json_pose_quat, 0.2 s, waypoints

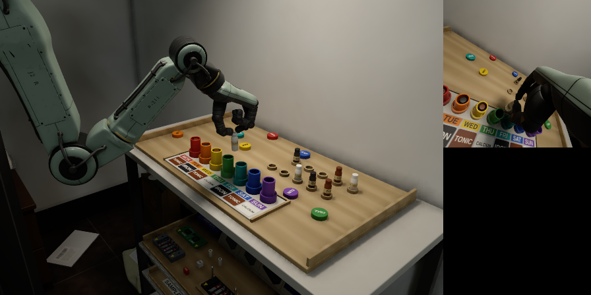R 513 167 142, 5 3 -100, 87 48 5, 1, tips 22 41 129, 24 68 131, 8 54 76, -14 51 67. Base. Camera 485 -733 528, -1 90 -43, 100 1 0
{"arm": {"position": [0.513, 0.167, 0.142], "rotation": [0.013, 0.509, 0.861, 0.024], "gripper": 0.001, "thumb": [0.022, 0.041, 0.129], "index": [0.024, 0.068, 0.131], "middle": [0.008, 0.054, 0.076], "ring": [-0.014, 0.051, 0.067]}, "base": [0.000, 0.000, 0.000]}

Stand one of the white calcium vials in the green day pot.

{"arm": {"position": [0.512, 0.167, 0.141], "rotation": [0.012, 0.508, 0.861, 0.023], "gripper": 0.000, "thumb": [0.022, 0.048, 0.126], "index": [0.026, 0.061, 0.127], "middle": [0.008, 0.053, 0.077], "ring": [-0.014, 0.051, 0.068]}}
